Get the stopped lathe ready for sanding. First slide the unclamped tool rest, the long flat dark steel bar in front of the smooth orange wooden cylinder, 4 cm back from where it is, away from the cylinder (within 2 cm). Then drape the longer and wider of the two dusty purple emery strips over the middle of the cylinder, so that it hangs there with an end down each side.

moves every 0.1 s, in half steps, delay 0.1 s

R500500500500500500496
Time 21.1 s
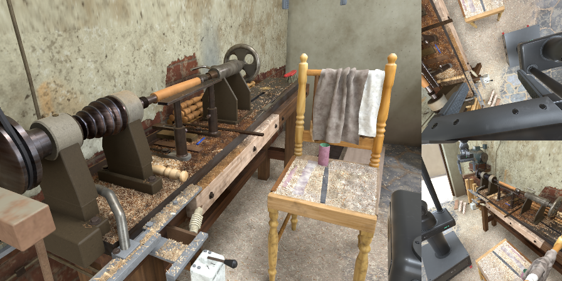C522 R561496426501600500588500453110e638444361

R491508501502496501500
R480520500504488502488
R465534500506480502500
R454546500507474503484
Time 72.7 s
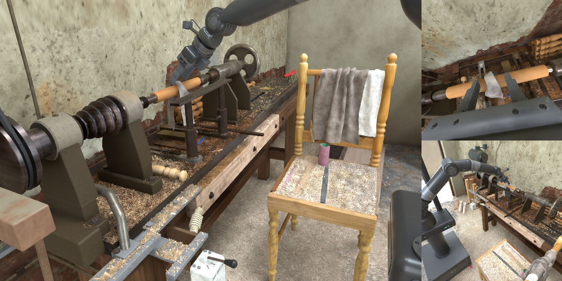C522 R476541488438570534548500588056e594478415

R530446485
R536434481
R540428478
R542428478
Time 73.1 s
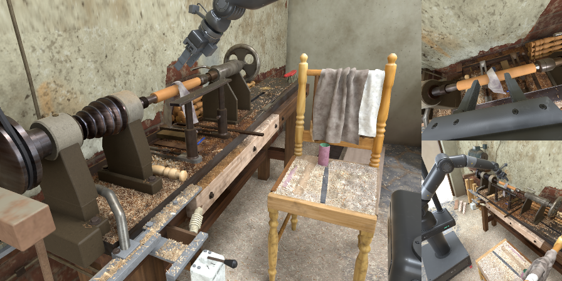C522 R482530485437570534548500588056e600471411

R536434481
R529446484
R523460488
R514476493
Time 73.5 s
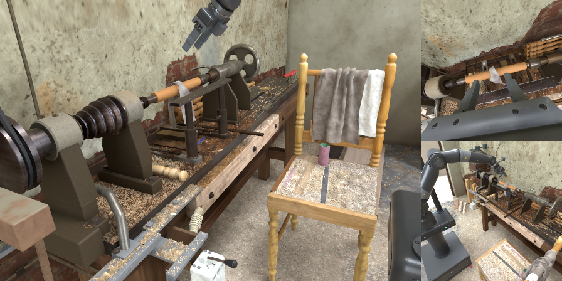C522 R490517481437570534548500588056e608464405

hold
hold
R500500500
hold
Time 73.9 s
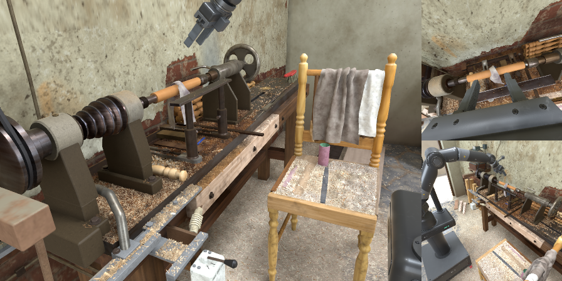C522 R491515481438570534548500588056e610463404

hold
hold
hold
hold
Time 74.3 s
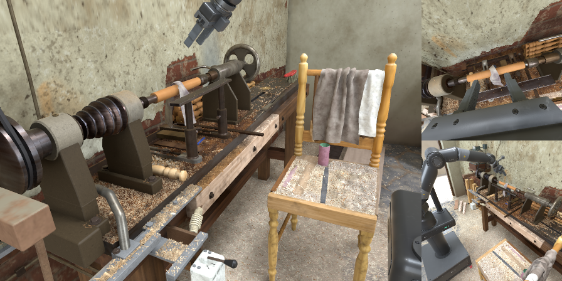C522 R491515481438570534548500588056e610463404

hold
hold
hold
hold
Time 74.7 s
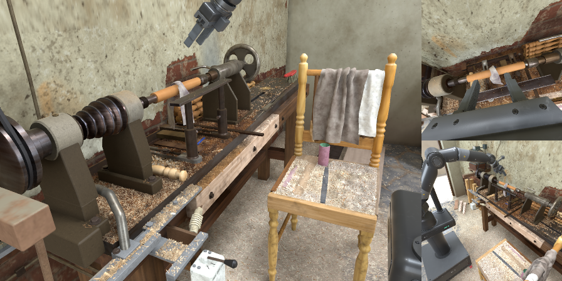C522 R491515481438570534548500588056e610463404

hold
hold
hold
hold
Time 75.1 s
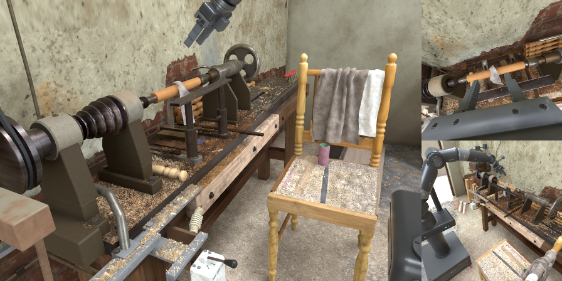C522 R491515481438570534548500588056e610463404

hold
hold
hold
hold
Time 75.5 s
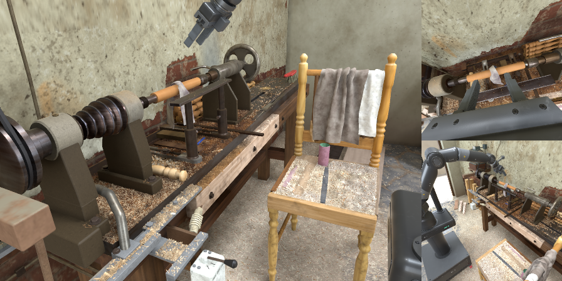C522 R491515481438570534548500588056e610463404

hold
hold
hold
hold
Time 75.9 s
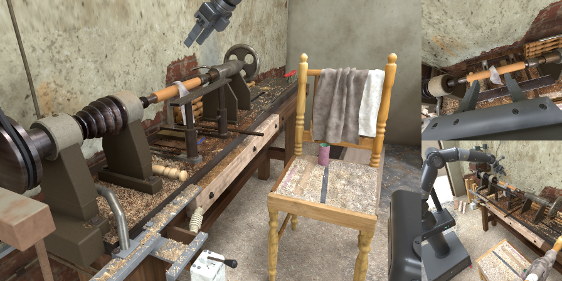C522 R491515481438570534548500588056e610463404

hold
hold
hold
hold
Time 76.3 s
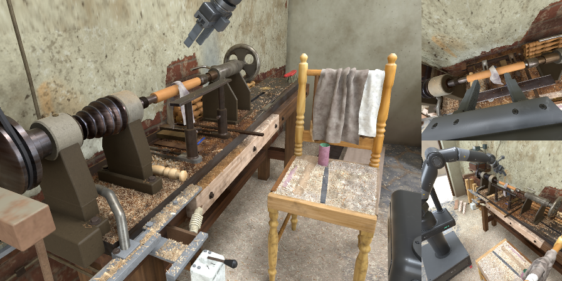C522 R491515481438570534548500588056e610463404

hold
hold
hold
hold
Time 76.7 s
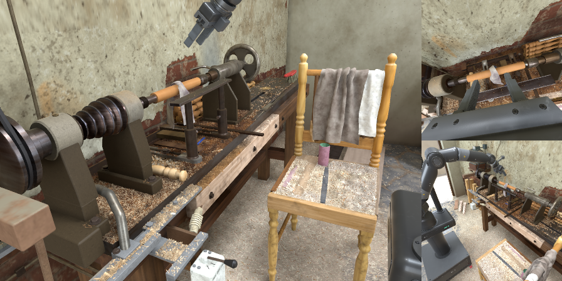C522 R491515481438570534548500588056e610463404

hold
hold
hold
hold
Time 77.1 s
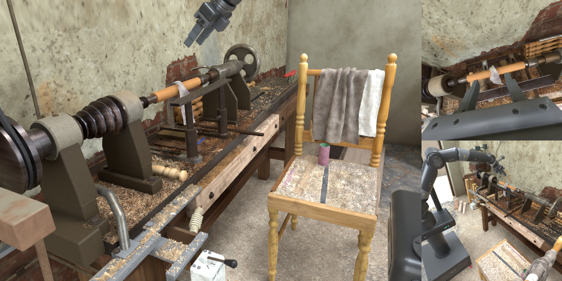C522 R491515481438570534548500588056e610463404

hold
hold
hold
hold
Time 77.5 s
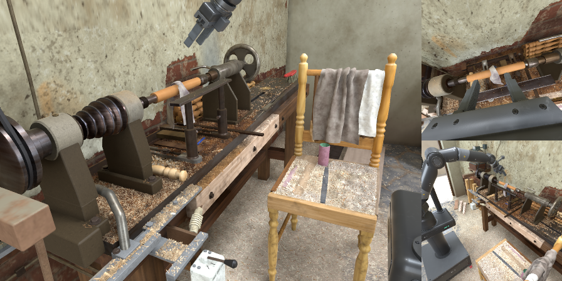C522 R491515481438570534548500588056e610463404

hold
hold
hold
hold
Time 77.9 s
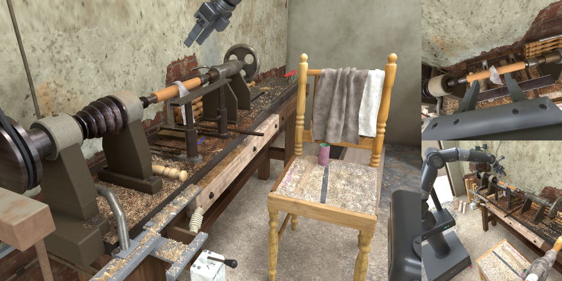C522 R491515481438570534548500588056e610463404

hold
hold
hold
hold
